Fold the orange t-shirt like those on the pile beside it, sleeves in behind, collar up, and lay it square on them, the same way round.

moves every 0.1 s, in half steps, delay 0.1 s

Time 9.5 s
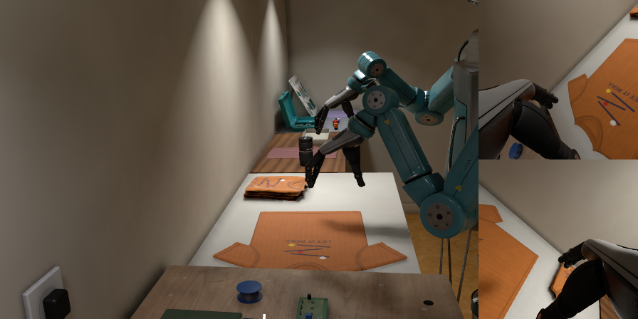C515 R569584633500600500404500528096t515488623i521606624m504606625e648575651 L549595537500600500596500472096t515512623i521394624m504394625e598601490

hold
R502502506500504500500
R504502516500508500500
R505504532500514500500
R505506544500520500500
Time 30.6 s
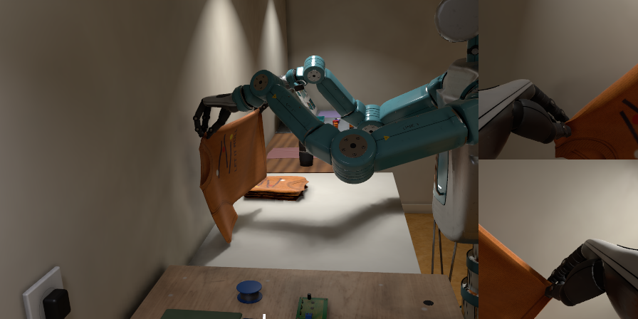C515 R510566659454587521421450536000t515537625i521550625m504549625e602585658 L470566572454587521579550464000t516462625i522447626m502450625e552571503

R512508494 L512508494
R520514491498500498500 L518514491
R524520489 L524520489500500498500
R530526487 L528526485
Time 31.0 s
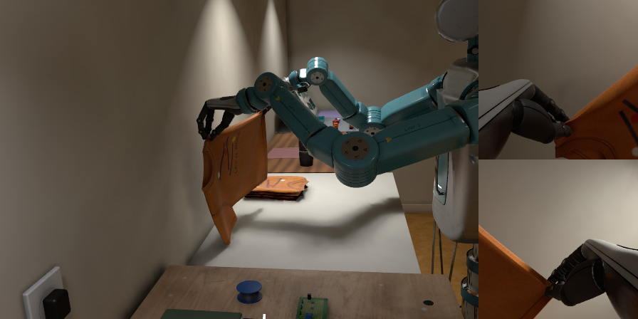C515 R513569657455587520421451536000t515537625i521550625m504549625e605588658 L474568570455587521579550464000t516462625i522447626m502450625e553573500

R532528485500500498500 L534528485498500498500
R535530483e524524509 L537530483
R537532483 L537532483498502496500
R536532485498500498500 L535534483
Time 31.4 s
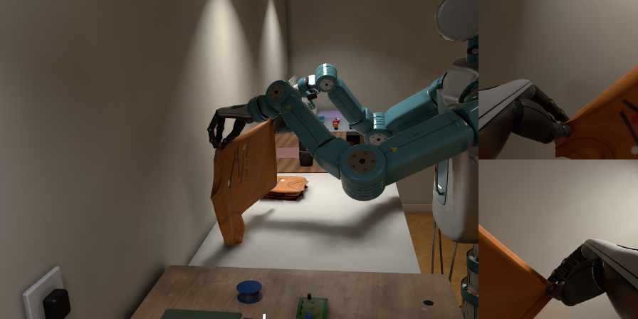C515 R520575653456587520420451536000t515537625i521550625m504549625e610593660 L481575567456588520580548464000t516462625i522447626m502450625e555579493

R534532485498500496500 L534534485
R535534483 L535536483498500498500
R535536483 L535536483
R535536483498500498500 L534534485500500496500
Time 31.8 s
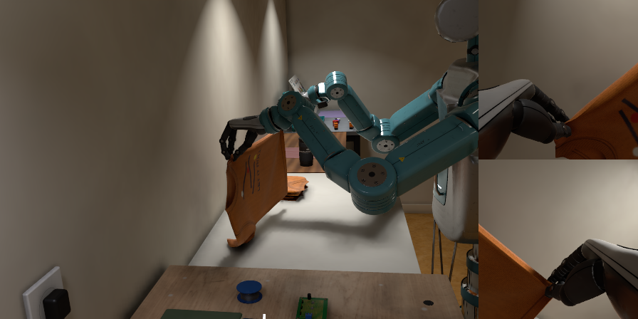C515 R528582650457588519420453536000t515537625i521550625m504549625e616599660 L488582564457588519580547463000t516462625i522447626m502450625e559584488

R534536485498500496500 L534534485
R534536485 L535536483498500498500
R534536485 L535538483498500498500
R535536483500500498500 L534536485498500498500
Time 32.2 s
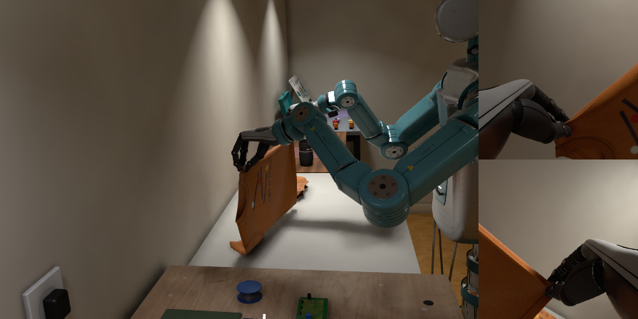C515 R535589647458589519419454537000t515537625i521550625m504549625e622605660 L496589560459589519581546463000t516462625i522447626m502450625e564589482

R533536483498500496500 L532536485498500498500
R532536485 L532536485
R532538485 L532536485500500496500e521510471
R534536485500500498500 L535536483
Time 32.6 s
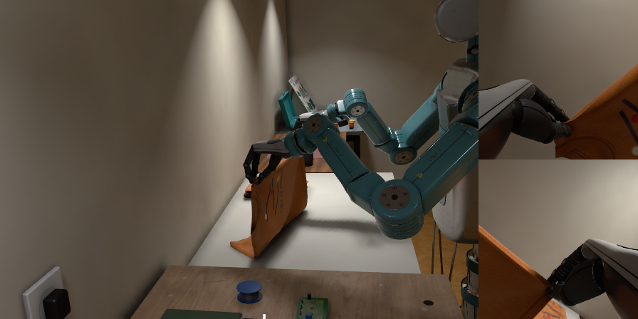C515 R542597644460590518418456537000t515537625i521550625m504549625e629609659 L503597557460590518582544463000t516462625i522447626m502450625e568593477

R535536483498500496500 L534536485498500498500
R532536485e534514501 L534538485498500498500
R532538485e536512501 L532538485
R534536485500500498500 L533536483498500496500
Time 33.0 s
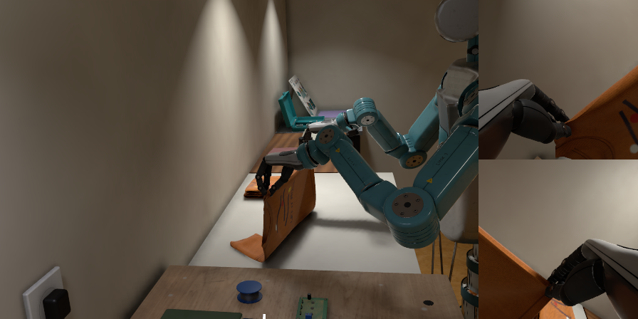C515 R549605641461590518418457537000t515537625i521550625m504549625e637613659 L510605554461590518582543463000t516462625i522447626m502450625e574596471

R535536483 L535536483
R532536485498500498500 L534536485
R532538485498500496500 L532538485498500498500
R532538485 L532536485
